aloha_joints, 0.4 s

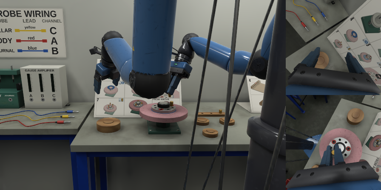R joints -24 14 93 34 -106 98, 425 69 167, -24 48 -84, 90 43 -1, 12. L joints 12 -1 113 1 -78 -158, 530 311 173, 54 11 -84, 51 -83 22, 84. Torso joints 828. Base. Camera -420 346 379, 95 -19 -25, -20 -98 1
[0.215, -0.022, 1.966, 0.010, -1.367, -2.749, 0.90, -0.420, 0.239, 1.628, 0.588, -1.843, 1.718, 0.13, 0.828, 0.000, 0.000, 0.000]

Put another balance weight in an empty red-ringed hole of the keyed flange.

[0.213, -0.022, 1.967, 0.010, -1.368, -2.749, 0.90, -0.506, 0.284, 1.461, 0.613, -1.777, 1.586, 0.08, 0.828, 0.000, 0.000, 0.000]
